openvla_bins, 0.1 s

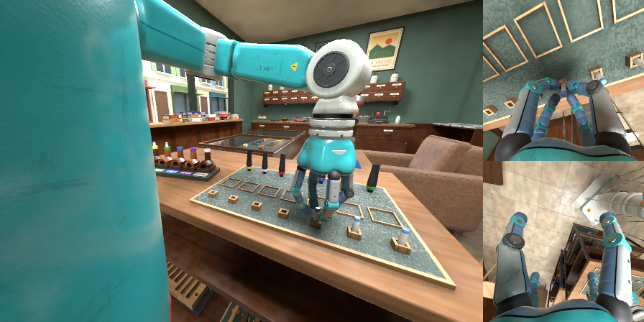R 382 -2 -218, 0 96 29, -53 -25 81, 126, tips 0 -73 123, 72 0 123, 0 72 123, -72 0 123. L 136 84 286, 0 96 28, 100 3 -9, 20, tips 0 17 123, 17 0 123, 0 -17 123, -17 0 123. Base. Head 58 16. Camera 1065, 0 -96 -28

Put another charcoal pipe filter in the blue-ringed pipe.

128 128 128 128 128 128 255 128 128 128 128 128 128 128 128 128 128 128 128 128 129 128 128 128 128 41 128 128 128 128 128 128 128 128 128 128 128 128 128 128 128 128 128
